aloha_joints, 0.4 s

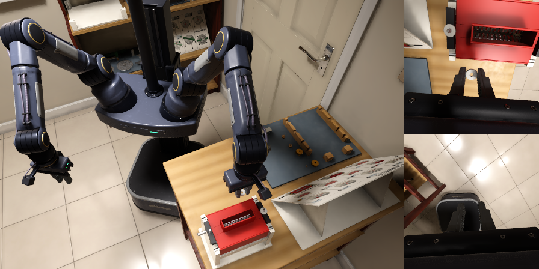R joints -17 37 -8 91 -18 57 18, 503 -149 112, 0 0 -100, 5 -100 0, 24. L joints 30 25 10 75 -24 75 16, 471 460 188, -1 0 -100, 53 -85 0, 20. Torso joints 499. Base. Camera 875 444 969, -60 -15 -79, -21 98 -3
[0.527, 0.429, 0.171, 1.301, -0.414, 1.308, 0.273, 0.18, -0.290, 0.643, -0.143, 1.587, -0.312, 0.998, 0.306, 0.21, 0.499, 0.000, 0.000, 0.000]

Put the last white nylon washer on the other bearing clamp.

[0.341, 0.641, 0.174, 0.956, -0.450, 1.482, 0.386, 0.00, -0.290, 0.643, -0.143, 1.587, -0.312, 0.998, 0.306, 0.21, 0.499, 0.000, 0.000, 0.000]
